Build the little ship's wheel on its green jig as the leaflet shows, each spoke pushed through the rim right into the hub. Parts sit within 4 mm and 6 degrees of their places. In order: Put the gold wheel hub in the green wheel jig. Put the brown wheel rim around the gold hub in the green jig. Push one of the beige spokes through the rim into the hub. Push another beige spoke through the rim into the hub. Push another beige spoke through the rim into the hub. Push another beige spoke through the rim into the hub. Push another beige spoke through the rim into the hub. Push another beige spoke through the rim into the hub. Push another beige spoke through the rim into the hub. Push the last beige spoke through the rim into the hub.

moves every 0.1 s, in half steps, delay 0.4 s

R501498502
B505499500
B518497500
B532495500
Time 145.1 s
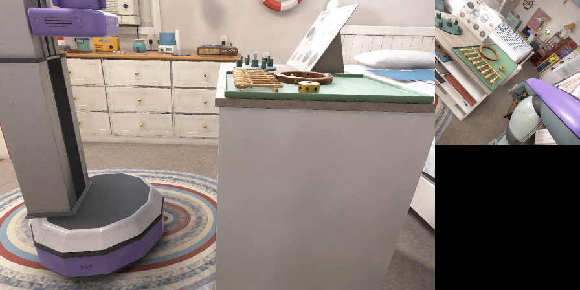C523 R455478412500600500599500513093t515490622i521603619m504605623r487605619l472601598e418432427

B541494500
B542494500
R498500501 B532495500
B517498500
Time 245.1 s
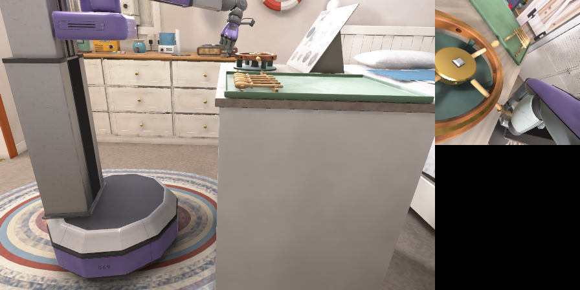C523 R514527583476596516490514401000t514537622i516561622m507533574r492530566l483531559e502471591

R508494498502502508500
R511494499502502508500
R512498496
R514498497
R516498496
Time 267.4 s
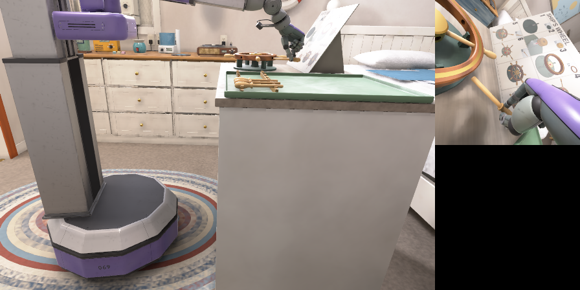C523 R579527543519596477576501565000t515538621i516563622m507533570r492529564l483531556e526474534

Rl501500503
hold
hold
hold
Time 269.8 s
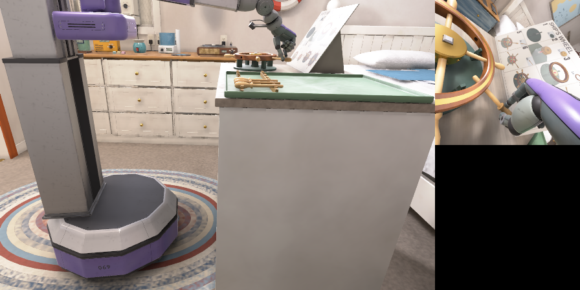C523 R571527552518596479576500565000t516538621i516563622m507533570r492529565l483531558e518474541

hold
hold
hold
hold
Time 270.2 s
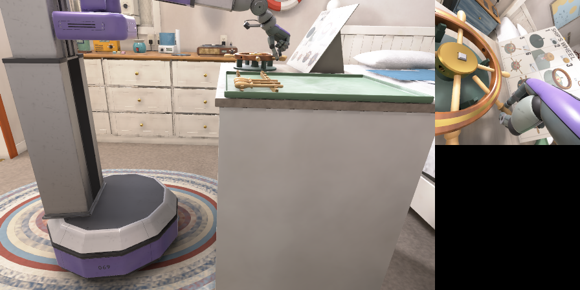C523 R567526556518596480575499566000t516538621i516563622m507533570r492529565l483531558e515474543

R497498499
R496498502
R494498505
R492498506
R488498508
R486498512
R487498513
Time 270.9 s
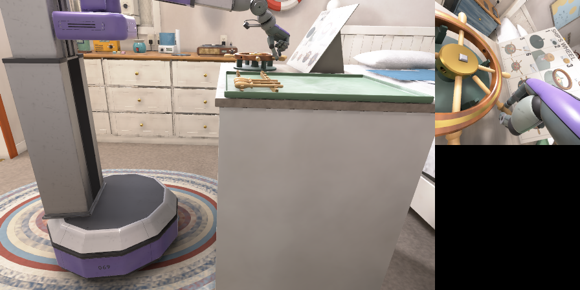C523 R567526557518596480575499566000t516538621i516563622m507533570r492529565l483531558e515474544

R489498510
R494498505
hold
hold
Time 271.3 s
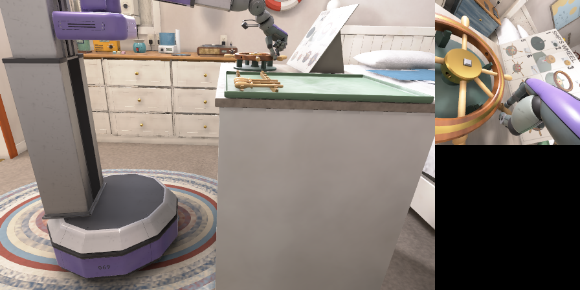C523 R565526559518596480575499566000t516538621i516563622m507533570r492529565l483531558e512474546

Rt502510497i501490498r500500498l500500502
R496498502t501503499i501497499r500500499l500500501
Rt500500499i500501500r499500500l501500500
R496496500500502500500t500500499r499500500l501500500
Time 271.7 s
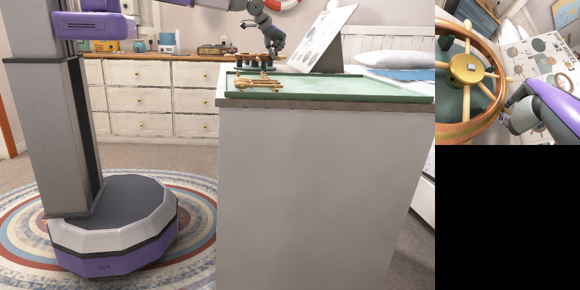C523 R564527560518596480575499566000t515538621i516563622m507533570r492529565l483531558e512474546

R495478494500504500500t500499500i500501500r500500499
R493458486500508500500t500499500i500501500r500500499
R483450462500524500500t500496500i499503500m500500503r500500502l500500502
R474454435500542500500t500492500i499505500m500502506r500500505l500500506
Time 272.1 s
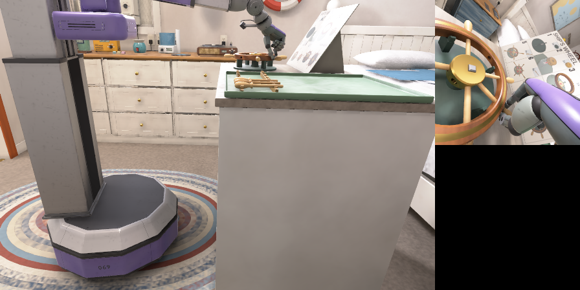C523 R564526560518596480576500565000t515537621i516564623m507533570r492529565l483531558e511474547

R462472407500560500500t500492500i499503500m500502508r499502509l500500505
R455488388497572499500m500502511l500501508
R450498375497580499500r499502505
R449498373498582501500t500499501m500501503r500501503l500502506
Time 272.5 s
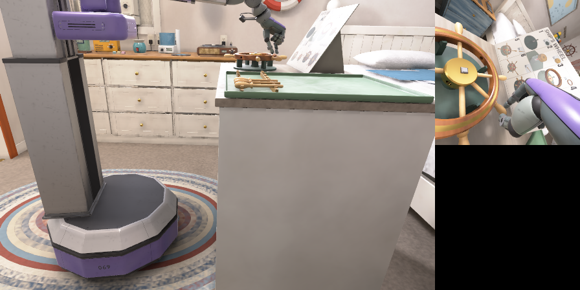C523 R561518553514597478585500553002t515533621i516567623m507533573r492528568l482530560e507466544

R452498374498580501500i500499500m500501503r500501503l500501502
R452500374496580502500m500501503l500501502
R450500371496582502500l500500502
R450500371496582502500m500501502
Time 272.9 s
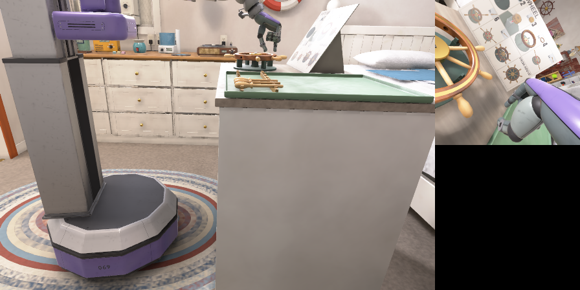C523 R551517529501597474600500502009t515528622i515568623m507535583r491531576l482531568e498465537

R448498371498582501500
R448500371496582502500
R449500369496582502500
R449500369496582502500
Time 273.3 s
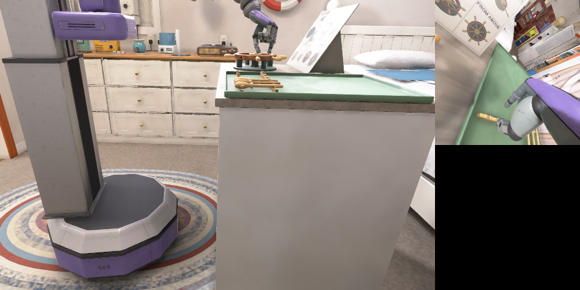C523 R541517504486597478586500449009t515528622i515567623m507536586r491532578l482532570e497465528

R450500371498580501500
R452504379499576503500
R460520399499562503500
R469538426497546504500
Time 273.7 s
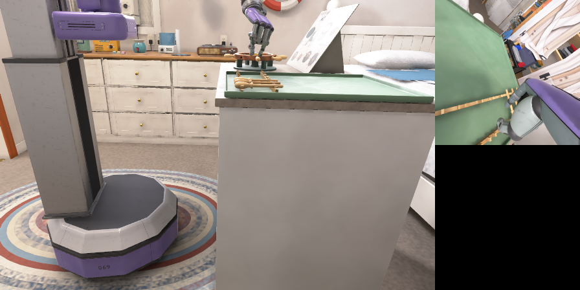C523 R531517478476596489545500410009t515528622i515567623m507537586r491532579l482532570e502465512

R481544458499526503500
R492540484498512501500
R498522496
R500508500
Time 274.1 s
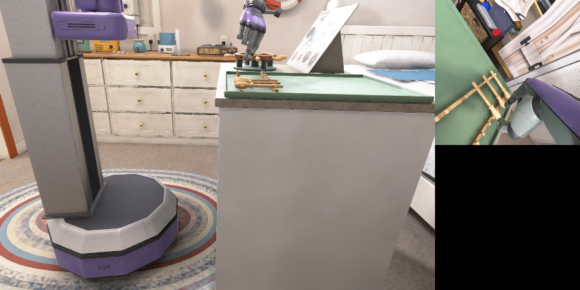C523 R523521458473596500502501400009t515528622i515567623m507537586r491532579l482532570e508469494

hold
hold
hold
hold
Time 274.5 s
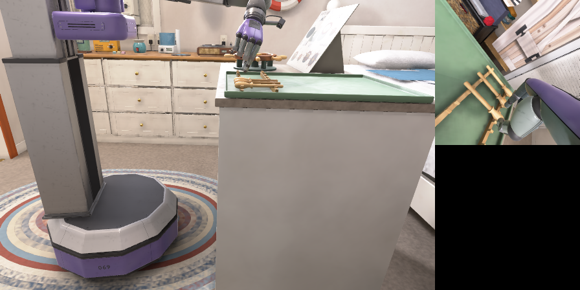C523 R522526456473596501496500400009t515528622i515567623m507537586r491532579l482532570e509474492

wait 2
R498508501
R498518501
R500526500
R500530500
R499528498
R497520499
hold
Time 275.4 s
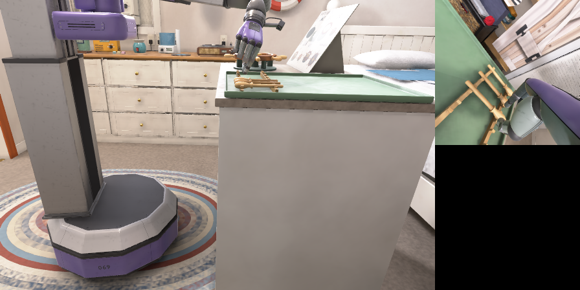C523 R522529456473596501496500400009t515528622i515567623m507537586r491532579l482532570e509476492

R498502501
hold
hold
hold
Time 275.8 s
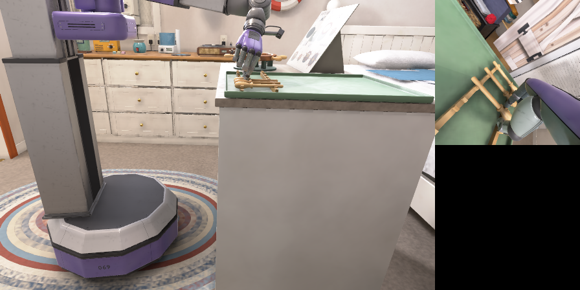C523 R522534456472596501497500400009t515528622i515567623m507537586r491532579l482532570e509480492

Rt500504500i500498500
Rt500506500i500497500
Rt500506500i500497500
Rt500505500i501496500
Rt500505499i501495499
hold
